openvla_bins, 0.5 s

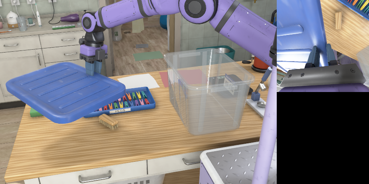R -175 -82 1146, -8 93 36, 69 -21 69, 22. Camera 744, -5 -88 -47

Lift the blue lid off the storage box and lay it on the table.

100 211 163 127 121 124 3
